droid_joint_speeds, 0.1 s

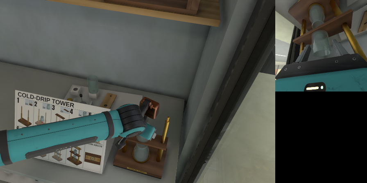R joints 47 1 98 21 55 -42, 594 -467 995, 52 -12 -85, 23 97 0, 74. Camera 96 -566 1691, 70 19 -69, 31 -95 5

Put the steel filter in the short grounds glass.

[0.04, -0.07, -0.14, -0.03, 0.21, 0.05, 0.33]
